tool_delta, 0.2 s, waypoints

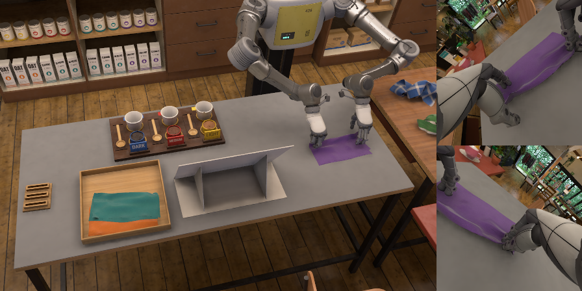R 478 1393 1288, 2 100 -8, 25 -8 -96, 0, tips 17 43 136, 26 55 136, 7 55 136, -11 47 60. L 663 1389 1350, -1 100 4, -20 -4 98, 75, tips 11 -5 134, 25 -96 136, 7 -96 135, -11 -43 71. Base. Camera 2231, 3 74 67, 100 -3 0

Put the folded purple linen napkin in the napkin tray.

R500500500t503521493i498492497m499492496r500499500 L500502500t500500500i500500500m500500500r500500500 B500500500
